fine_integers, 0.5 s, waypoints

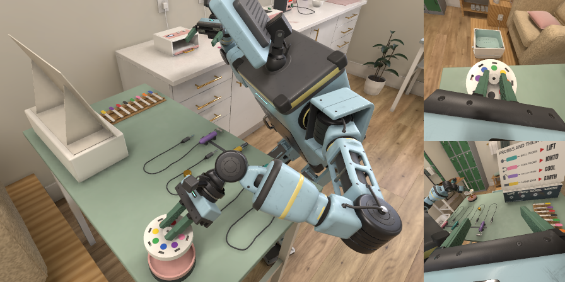R 303 -303 299, 73 62 -29, 64 -77 -5, 110. L 627 373 130, 78 9 -62, 13 -99 1, 23. Base. Camera 667 742 685, -28 -72 -63, -93 37 0
30285,-30305,29895,-21016,-7176,-15274,11000,62722,37291,12970,-27758,-1800,-13515,2344,0,0,0

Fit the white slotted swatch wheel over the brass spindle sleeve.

30285,-30320,29887,-21020,-7173,-15272,11000,62784,37735,12019,-27734,-1797,-13545,0,-15,-13,2
